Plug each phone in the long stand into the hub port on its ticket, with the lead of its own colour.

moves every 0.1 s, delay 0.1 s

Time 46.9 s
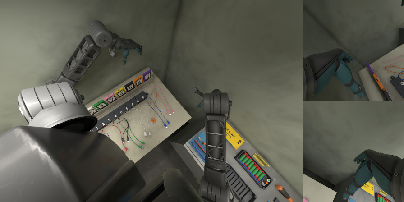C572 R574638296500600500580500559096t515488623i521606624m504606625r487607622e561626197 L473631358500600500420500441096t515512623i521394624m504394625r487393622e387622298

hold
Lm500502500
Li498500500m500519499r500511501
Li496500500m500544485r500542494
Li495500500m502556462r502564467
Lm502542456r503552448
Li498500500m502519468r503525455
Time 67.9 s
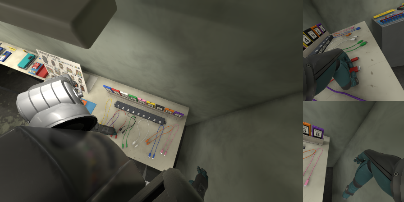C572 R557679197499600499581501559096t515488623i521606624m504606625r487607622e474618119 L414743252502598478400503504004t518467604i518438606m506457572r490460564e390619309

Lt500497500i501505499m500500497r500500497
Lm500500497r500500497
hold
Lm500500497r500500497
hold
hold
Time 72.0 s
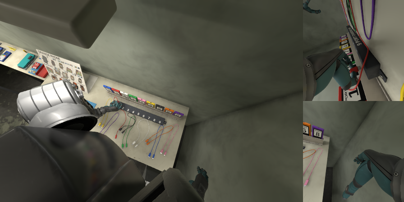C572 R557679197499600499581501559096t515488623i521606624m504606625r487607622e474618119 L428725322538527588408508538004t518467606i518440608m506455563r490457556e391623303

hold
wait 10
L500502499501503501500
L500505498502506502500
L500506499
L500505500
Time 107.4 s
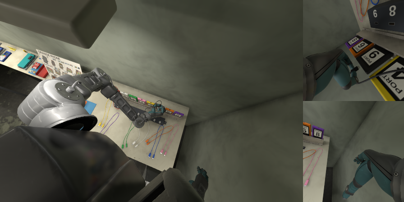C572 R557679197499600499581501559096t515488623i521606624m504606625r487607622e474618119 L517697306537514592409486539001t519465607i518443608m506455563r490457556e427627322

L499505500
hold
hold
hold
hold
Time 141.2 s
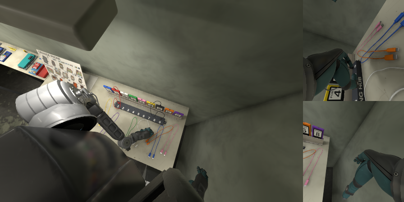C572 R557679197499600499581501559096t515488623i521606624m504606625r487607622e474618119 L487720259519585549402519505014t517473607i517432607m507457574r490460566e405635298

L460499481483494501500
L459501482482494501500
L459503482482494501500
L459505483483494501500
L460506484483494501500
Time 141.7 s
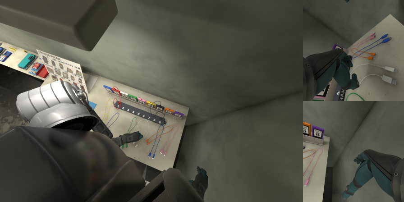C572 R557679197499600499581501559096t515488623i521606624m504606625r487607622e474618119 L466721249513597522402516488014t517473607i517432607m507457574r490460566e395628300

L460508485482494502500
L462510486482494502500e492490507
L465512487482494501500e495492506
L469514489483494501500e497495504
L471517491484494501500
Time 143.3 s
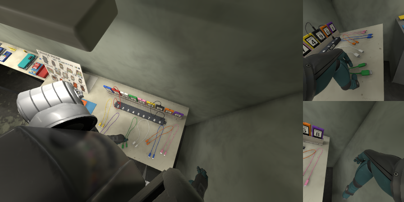C572 R557679197499600499581501559096t515488623i521606624m504606625r487607622e474618119 L439737236509597479405502470014t517473607i517432607m507457574r490460566e392626299

L498518490500503499500
L499517495
L499511497
L497505496
L497503494
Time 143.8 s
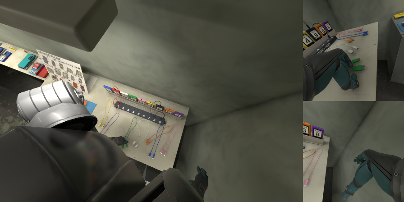C572 R557679197499600499581501559096t515488623i521606624m504606625r487607622e474618119 L438743233509597479404503473013t517472605i517432607m507457574r490460566e394630295

L497503490i500501500
L497503488500501501500t501503502i500502501
L498502490500508501500
L500502494500514500500t502498502i501505500
L500503498500512500500t501497501i501505500
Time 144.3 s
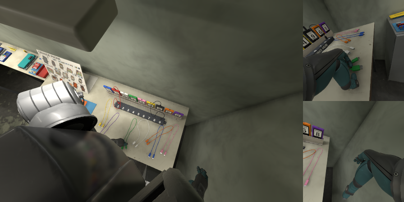C572 R557679197499600499581501559096t515488623i521606624m504606625r487607622e474618119 L437743229507597479402503482012t517472605i517433608m507457574r490460566e395630295

Li501505500
L501503499t500497501i500505500
Li500505500
Li500505500
Lt500504501i500505500
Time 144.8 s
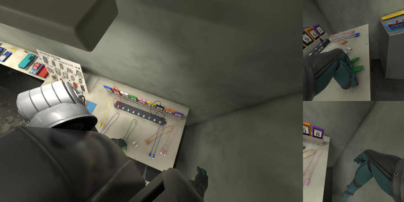C572 R557679197499600499581501559096t515488623i521606624m504606625r487607622e474618119 L437743229506597478401503487005t517469605i518440608m507457574r490460566e395630296

Lt500501500i500501499
Lt501498499i501502498m500500499r500500498
Lt501495499i501502498m500500497r500500497
hold
Lt500496500i500505499m500500497r500500497
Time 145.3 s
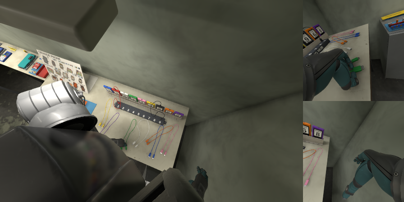C572 R557679197499600499581501559096t515488623i521606624m504606625r487607622e474618119 L437743229506597478401503487003t518467605i519441607m507457571r490460563e395630295

Li500505498m500500497r500500497
Lm500500497
Lm500500497r500500497
hold
Lm500500497r500499497
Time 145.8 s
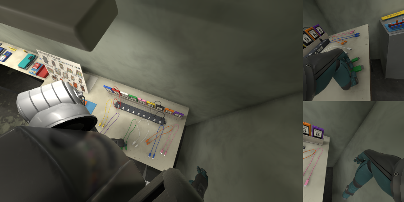C572 R557679197499600499581501559096t515488623i521606624m504606625r487607622e474618119 L437743229506597478401503487003t518467605i518441608m507457567r490460559e395630295

hold
Lm500500497r500499498
hold
hold
L501500500500500500500m500499499r500499499
hold
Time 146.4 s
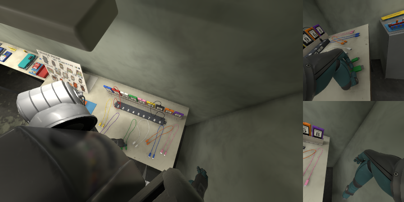C572 R557679197499600499581501559096t515488623i521606624m504606625r487607622e474618119 L437743229506597478401503487003t518467606i518441608m507456564r490458557e395630296

hold
Lt500496498i501507497m500499499r500499500
Li501506498
L501501500t500498499i501503499
L501502501t500501500i500499500m500501501r500501500
L501503501t500503500i500497500
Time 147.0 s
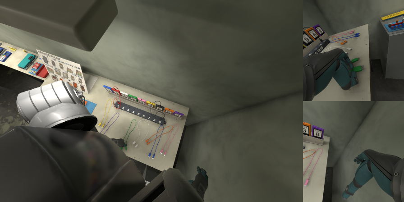C572 R557679197499600499581501559096t515488623i521606624m504606625r487607622e474618119 L437743229506597478401503487004t518467606i518441608m507455562r490457556e395630296

Lt500505500i499495500
L501503499t500507502i499492500m500501504r500501503
L501503496t499504503i499497501m499500511r500502510
L500504495t500498502i500503501
L500504496500499500500t500498502i500504501
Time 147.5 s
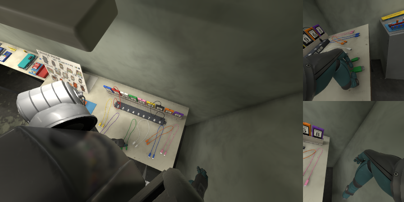C572 R557679197499600499581501559096t515488623i521606624m504606625r487607622e474618119 L438743228506597478401503487008t517469604i518436607m506457570r490460562e395630295

L500504497t501498502i500504501m500500502
Lt501498502i500504501
Lt501498502
Lt501502501i500501500
Lt501499500i500502499m500500499r500500499
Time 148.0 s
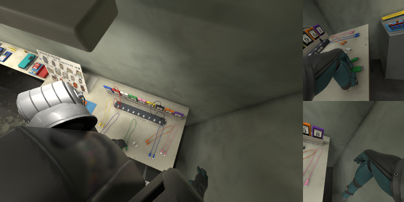C572 R557679197499600499581501559096t515488623i521606624m504606625r487607622e474618119 L437743228506597478401503486003t516467605i518440608m506457574r490460566e395630294

Lt502497499i501504497m500500497r500500497
Li501504498
Lt501497500i501505499m500500497r500500497
Lm500500497r500500497
Lt501498501i500503500m500500497
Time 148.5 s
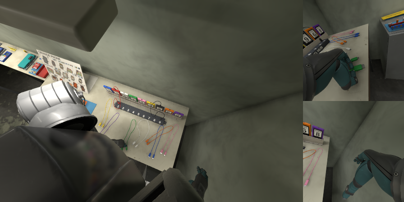C572 R557679197499600499581501559096t515488623i521606624m504606625r487607622e474618119 L437743227506597478401503486000t517465603i519442606m506457570r490460563e395630294

Lt501497500i500503499m500500497r500500497
Lm500500497r500499497
Li501504499m500500497
hold
Lt501497500m500500497r500499498
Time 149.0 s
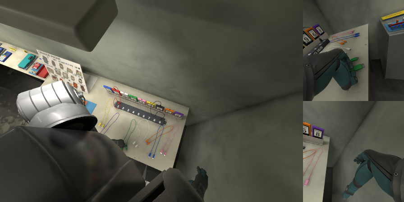C572 R557679197499600499581501559096t515488623i521606624m504606625r487607622e474618119 L437743227506597478401503486000t518464604i519443606m506457566r490459558e395630294

hold
Lm500499498
L501502499t500499501i500502500m500499501r500500501
L501501499t500504503i499495501m500500506r500501505
L500501499t499508503i498490501
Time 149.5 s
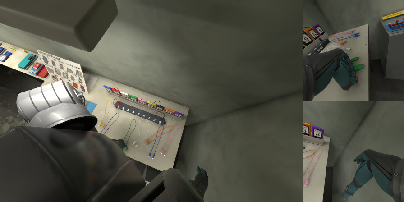C572 R557679197499600499581501559096t515488623i521606624m504606625r487607622e474618119 L437743227506597478401503486000t518464604i519443606m506456564r490458557e395630294

L500501499t499510502i498489501m500500506r500501506
L499497499t500511502m500500506r500501506
L499492500t500511502m500500505
L500491500t500506501r500500502
Lt500501500
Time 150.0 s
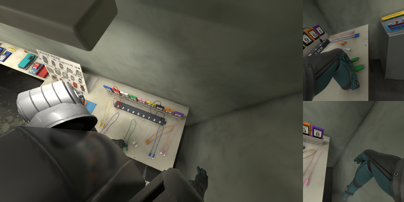C572 R557679197499600499581501559096t515488623i521606624m504606625r487607622e474618119 L437741227506597478401503486017t517477607i517432608m506457574r490460566e394629296

Lt500498500
L499500500t500497500
hold
hold
L500497502500499500500i500501500
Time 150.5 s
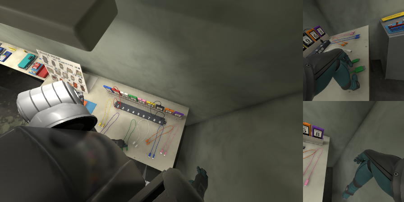C572 R557679197499600499581501559096t515488623i521606624m504606625r487607622e474618119 L437740227506597478401503486016t517475607i517432608m506456574r490460566e394629296

L501493506500497500500t500497499i501503499m500500499r500500499
L503489515500494500500t500499499i500501499m499500500r499500500
L506486523500492500500i500500501m500500501r500500501
L505491523500492500500i500499501m500500501r500500501
L504497516500494499500t500500501
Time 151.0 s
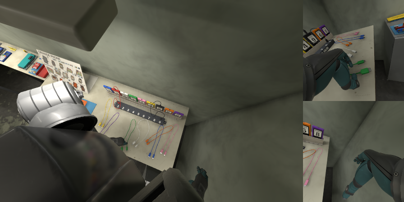C572 R557679197499600499581501559096t515488623i521606624m504606625r487607622e474618119 L439735234508597479403503477014t517473606i517433608m506457574r490460566e391625300

L502501506
L501502502500499500500
hold
L500501500
hold
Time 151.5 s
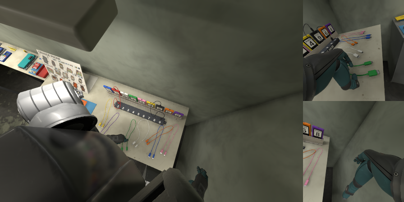C572 R557679197499600499581501559096t515488623i521606624m504606625r487607622e474618119 L440736237509597479404503473014t517473607i518432608m506457575r490460566e391624301

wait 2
L499501495500499500500
L498502489500498500500
L496504481500496500500
L496507477501495500500
L496512478501495500500
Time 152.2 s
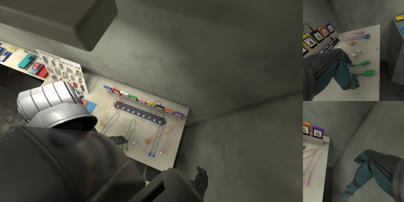C572 R557679197499600499581501559096t515488623i521606624m504606625r487607622e474618119 L439737232510597479405503470014t517473607i518432608m506457575r490460566e391627294

L497515483500495500500
L498514491
L499510495
L498506497e505504497
L496503496
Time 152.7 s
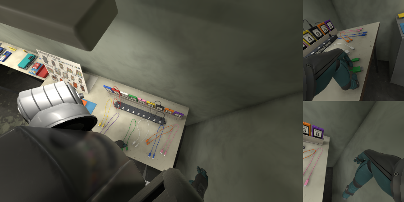C572 R557679197499600499581501559096t515488623i521606624m504606625r487607622e474618119 L437743226511597480407503465013t517472606i518432608m506457575r490460566e393631287

L496502495t501502502
L497502493500501500500t501503502i499500500
L499502494500508500500t501504502
L500502496500514500500t501505502
L500502499500511500500t501498502i501505500
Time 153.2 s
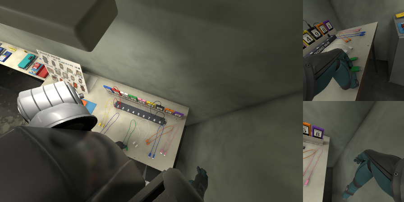C572 R557679197499600499581501559096t515488623i521606624m504606625r487607622e474618119 L437743223509597480404503471012t517471605i517433608m506457575r490460566e394632288

L500502500500505500500
Li501505500
Lt500498501i500505500
Lt500498501i500505500
Li500505500
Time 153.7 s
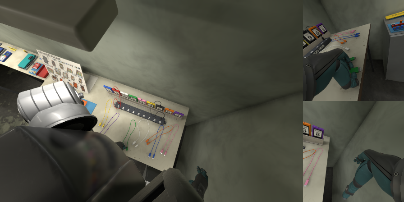C572 R557679197499600499581501559096t515488623i521606624m504606625r487607622e474618119 L436743223507597479402503478006t518469606i518439608m506457575r490460566e394631289

Lt500501500i500501499
Lt500498499i501503498m500500498r500500498
Lt500496498i501504497m500500497r500500497
Lt500496499m500500497
Lt500496499i501505498m500500497r500500497
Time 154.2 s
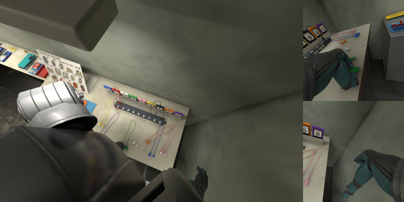C572 R557679197499600499581501559096t515488623i521606624m504606625r487607622e474618119 L436743223507597479402503478004t518468605i518440607m506456572r490460564e394631289

Li501506498m500500497r500500497
Lm500500497
L501502500m500500497r500500497
hold
Lm500500497r500499497
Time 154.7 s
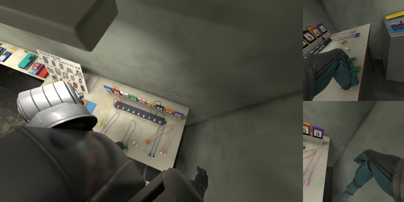C572 R557679197499600499581501559096t515488623i521606624m504606625r487607622e474618119 L436743223508597479403503478004t519467605i518440608m506456568r490460560e394631289

hold
Lm500500497r500499498
hold
Lt499497499m500499498r500499498
hold
L501499501t500493497i502510495m500499500r500499500
L501494502t500488494i502514492
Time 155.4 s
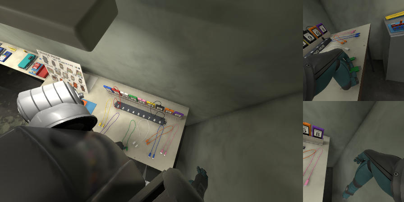C572 R557679197499600499581501559096t515488623i521606624m504606625r487607622e474618119 L436743223508598479403503478004t518467606i519440608m506455563r490458556e394631289

L501488503503501500500t500489494r500499500
L499483505508502500500t500493496i502509495m500500499
L499481508513503499500t499495497i501507496
L499480513517504499500
L500480518519504499500e493493504
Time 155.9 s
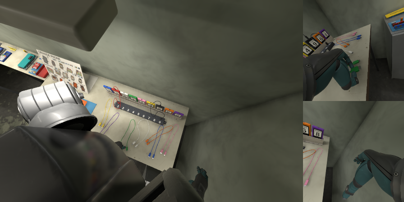C572 R557679197499600499581501559096t515488623i521606624m504606625r487607622e474618119 L436735228508600495402507483004t518467606i518440608m506455563r490457556e389627291

L500480522519504498500
L500482527519504498500
L499483530520505499500t500495497i502508496
L499485533520505499500
L500486535519504499500
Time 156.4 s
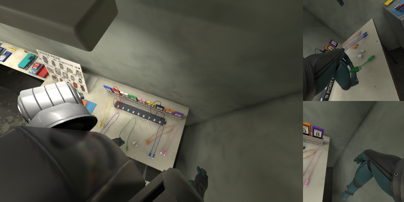C572 R557679197499600499581501559096t515488623i521606624m504606625r487607622e474618119 L436725243511595528401514494004t518467606i519440608m506455563r490457556e386623295

L499488538519504499500
L500489540519504498500t500496498
L500491542520505498500
L500493543520504499500
L500495544519504499500e503496512
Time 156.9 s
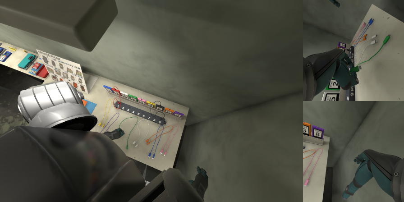C572 R557679197499600499581501559096t515488623i521606624m504606625r487607622e474618119 L436720265517580558401516506004t518467606i519440608m506455563r490457556e385619300

L501496545519504499500
L501497545519505499500
L501499544519504499500
L500501544520504499500
L501503542520504499500
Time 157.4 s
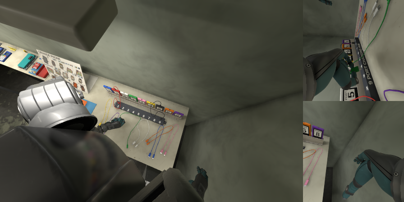C572 R557679197499600499581501559096t515488623i521606624m504606625r487607622e474618119 L437718289523556580403513519004t518467606i519440608m506455563r490457556e386618305

L502505540519504499500
L502507539519504499500
L502510539517504499500
L503512539512503499500
L504513535507502500500e514510502
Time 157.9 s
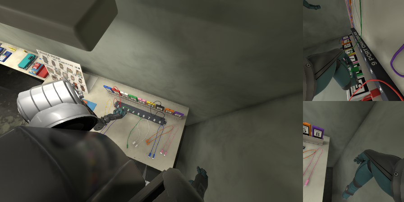C572 R557679197499600499581501559096t515488623i521606624m504606625r487607622e474618119 L438721310531529591405508530004t518467606i519440608m506455563r490457556e391623304

L504511526503500500500
L503508515
L501505507t500494497i501509496
hold
hold
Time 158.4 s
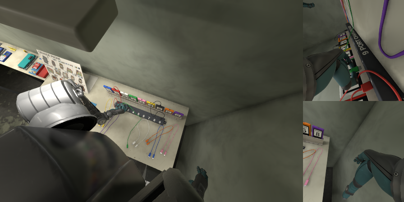C572 R557679197499600499581501559096t515488623i521606624m504606625r487607622e474618119 L440725318531526591405508530004t518467606i519440608m506455563r490457556e395625304

hold
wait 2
L499502499500499501500
L499504499501499501500
L500506499501499501500
L500505500
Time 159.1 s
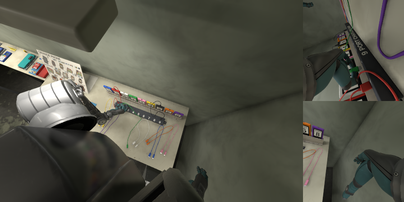C572 R557679197499600499581501559096t515488623i521606624m504606625r487607622e474618119 L439726317530526592405506529004t518467606i519440609m506455563r490457556e395626303

L500505500
L500505499
hold
Lt501492497i501511495
Lt502490496i502512494
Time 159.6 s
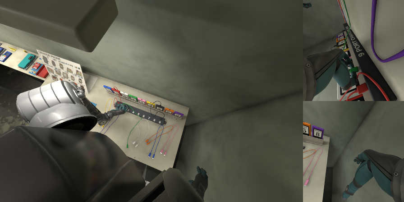C572 R557680197499600499581501559096t515488623i521606624m504606625r487607622e474618119 L439728317529526592404506529004t517467606i519440609m506455563r490457556e396628302

Lt502489495i503514493
Lt502486493i503515491
Lt502485492i500516490
Lt503484492
Li500516490
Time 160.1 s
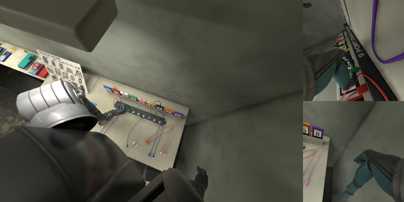C572 R557680197499600499581501559096t515488623i521606624m504606625r487607622e474618119 L439728317529526592404506529003t516467606i521441609m506455563r490457556e396628302

Li500517489
Lt503485492i501516490
Lt503488494i502514492
Lt502492496i501510495r500500499
hold
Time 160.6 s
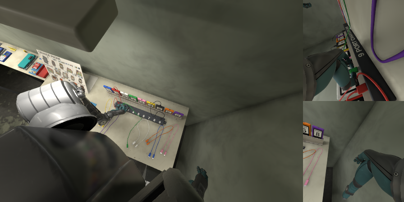C572 R557679197499600499581501559096t515488623i521606624m504606625r487607622e474618119 L439728317529526592404506529004t516467607i518441609m506455563r490457556e396628302

hold
hold
L500501500t502490495i502511493r500500501
L499503500500500499500t502488494i502513492
L498505500499500498500t503487493i503514491
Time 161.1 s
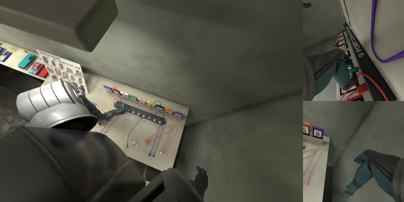C572 R557679197499600499581501559096t515488623i521606624m504606625r487607622e474618119 L439728317529526592404506529004t516467607i518441609m506455563r490457556e396628301

L498505499498498497500t503484492i504516490
L499505499497496498500t504482490i504518488
L499505499497496498500t504480488i504519487
L498505500496498498500t505479487i505521486
L497504499498501499500t506477486i505523485
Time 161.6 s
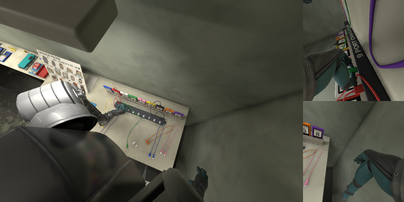C572 R557680197499600499581501559096t515488623i521606624m504606625r487607622e474618119 L439730317527528592404512524002t514466606i519442608m506455563r490457556e397629299

L497503498501504500500i505523484
L498503498503507500500
L498504498503507499500
L498504498500503500500
L498504499498499501500
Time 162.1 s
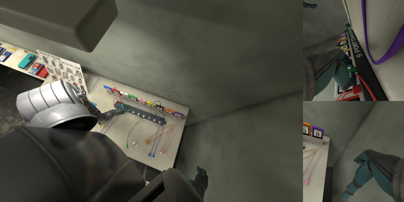C572 R557680197499600499581501559096t515488623i521606624m504606625r487607622e474618119 L439730317535526590406513532002t514465606i518442608m506455563r490457556e398630299

L498503499499496501500
L498503498502494500500
L498504498502497500500
hold
L498503499500502501500
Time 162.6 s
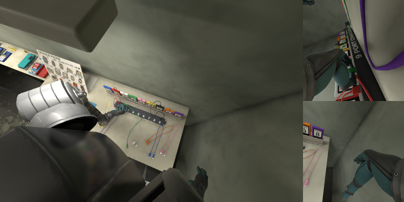C572 R557679197499600499581501559096t515488623i521606624m504606625r487607622e474618119 L439731317530526592405513527002t514465606i518442608m506455563r490457556e398631297

hold
hold
hold
hold
L498503499498498501500
L498504500497497502500
